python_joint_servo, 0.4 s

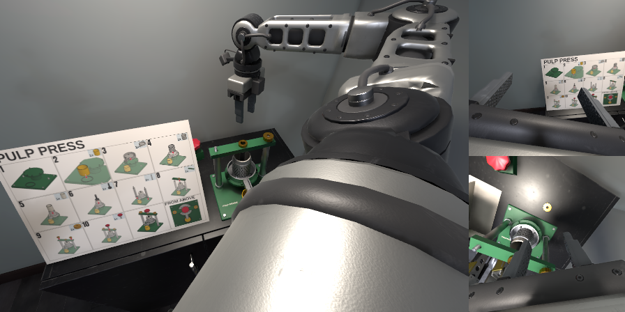R joints 61 98 -66 106 -87 86 10, 319 -492 222, -1 0 -100, -2 -100 0, 54. L joints 38 53 -10 138 -110 70 0, 425 150 423, 69 -60 -39, -72 -63 -30, 110. Torso joints 483. Base. Head -57 47. Camera 84 -67 556, 37 -57 -73, -84 -54 0
right.servo_j([1.073, 1.707, -1.146, 1.855, -1.521, 1.497, 0.177])
right.gripper.move(0.054)
left.servo_j([0.669, 0.930, -0.174, 2.413, -1.914, 1.222, 0.006])
left.gripper.move(0.110)
torso.move(0.483)
base.move(0.000, 0.000, 0.000)
head.move(-0.998, 0.819)

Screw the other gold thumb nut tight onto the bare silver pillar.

right.servo_j([0.945, 1.611, -1.262, 1.760, -1.605, 1.262, -0.134])
